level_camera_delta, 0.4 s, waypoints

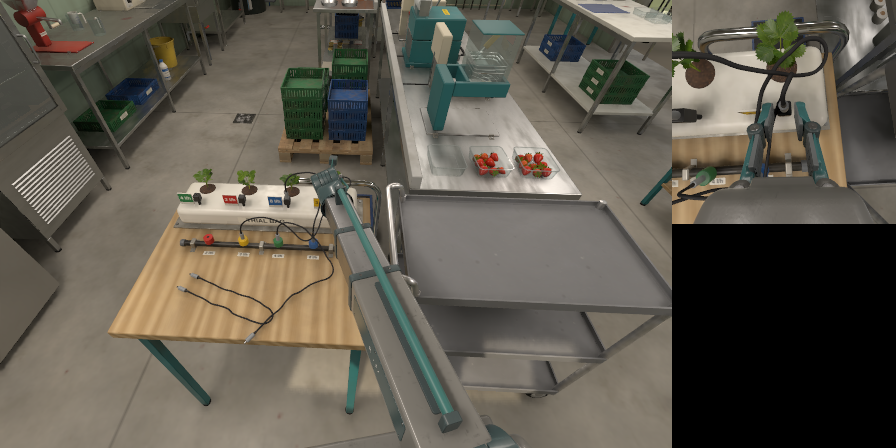R -11 726 832, 6 77 64, 100 0 -9, 27. Base. Camera 882, 0 72 70, 100 0 0

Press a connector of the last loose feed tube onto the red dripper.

R488447463498504504500 B500500500
